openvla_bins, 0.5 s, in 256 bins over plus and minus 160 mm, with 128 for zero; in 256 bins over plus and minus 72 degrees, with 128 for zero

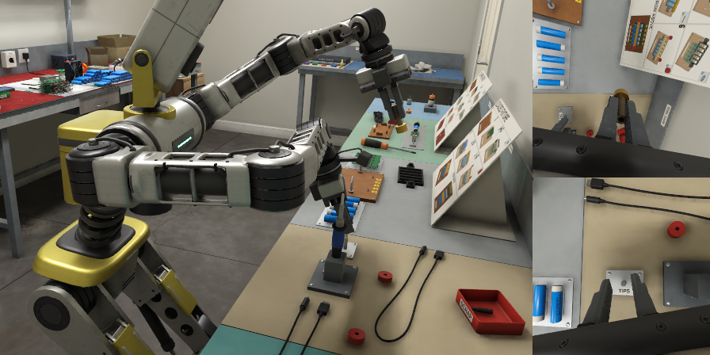R 174 99 1057, 38 88 28, -10 34 -93, 28. L 297 -145 1125, 37 89 25, 87 -24 -44, 11. Base. Camera 517, 5 -94 -35

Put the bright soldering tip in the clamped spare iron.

127 153 137 128 128 128 64 128 128 128 128 128 128 0 128 128 128
